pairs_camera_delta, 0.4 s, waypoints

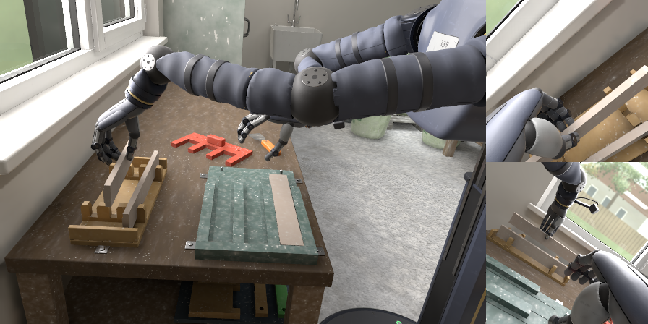R 31 -37 937, -61 76 24, -79 -54 -28, 65, tips 15 7 124, 20 86 126, 4 87 125, -13 87 122, -27 89 109. L -260 -15 841, 2 91 42, 100 0 -3, 7, tips 18 -37 125, 22 -59 123, 5 -58 121, -12 -70 122, -28 -71 109. Base. Camera 1325, 6 -90 -42

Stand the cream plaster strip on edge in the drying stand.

R: position x=+54 y=+38 z=+12 rotation rx=+4.6 ry=+14.1 rz=-24.4 grip=+1 thumb thumb_x=+0 thumb_y=-1 thumb_z=+0 index index_x=+0 index_y=+0 index_z=+0 middle middle_x=+0 middle_y=+1 middle_z=+0 ring ring_x=+0 ring_y=+0 ring_z=+0 little little_x=+0 little_y=+1 little_z=+0 | L: position x=+0 y=+2 z=+1 rotation rx=+0.2 ry=-0.3 rz=+0.6 grip=-7 thumb thumb_x=+2 thumb_y=-31 thumb_z=-14 index index_x=-2 index_y=+15 index_z=-7 middle middle_x=+0 middle_y=+13 middle_z=-7 little little_x=+0 little_y=+0 little_z=+0 | base forward=+0 left=+0 turn_left=+0.0
